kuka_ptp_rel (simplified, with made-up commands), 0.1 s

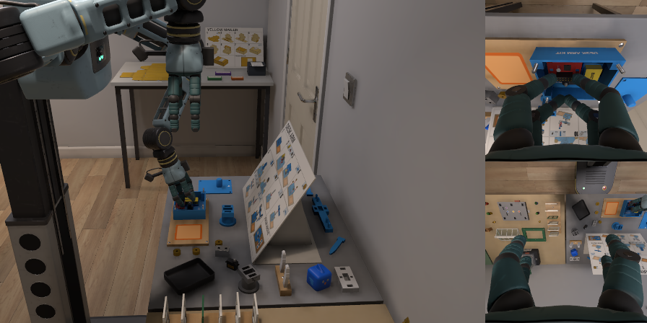R joints 1 96 18 128 -73 101 130, 343 -338 1291, 0 0 -100, 0 100 0, 112, tips 19 -66 131, 19 66 131, -19 66 131, -19 -66 131. L joints 68 12 -141 102 -156 60 -138, 312 79 861, 36 0 -93, 0 100 0, 19, tips 19 15 131, 19 -20 131, -19 -9 129, -19 4 129. Torso joints 918. Base. Camera 387 -1146 1572, 7 90 -43, 100 -7 2

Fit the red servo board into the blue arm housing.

R: PTP_REL {A1 0.00, A2 -0.04, A3 -0.02, A4 -0.04, A5 -0.04, A6 0.02, A7 -0.05}
L: PTP_REL {A1 -0.15, A2 -0.09, A3 -0.01, A4 -0.44, A5 0.03, A6 -0.26, A7 -0.10}
L: GRIP(4.3)
